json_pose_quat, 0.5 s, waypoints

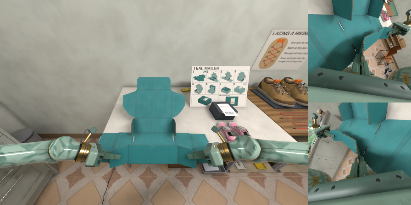R 385 -160 917, 17 79 -58, 68 -53 -51, 2. L 388 162 907, 17 -79 -59, -67 -53 52, 3. Base. Head 0 38. Camera 149 0 1394, 79 0 -61, 0 -100 0
{"right": {"position": [0.385, -0.160, 0.917], "rotation": [0.389, -0.841, -0.291, -0.238], "gripper": 0.002}, "left": {"position": [0.388, 0.162, 0.907], "rotation": [0.388, 0.843, -0.289, 0.235], "gripper": 0.003}, "base": [0.000, 0.000, 0.000], "head": [-0.002, 0.662]}

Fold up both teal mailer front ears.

{"right": {"position": [0.394, -0.148, 0.921], "rotation": [0.316, -0.924, -0.174, -0.126], "gripper": 0.000}, "left": {"position": [0.397, 0.151, 0.911], "rotation": [0.317, 0.925, -0.168, 0.125], "gripper": 0.000}, "head": [0.000, 0.664]}
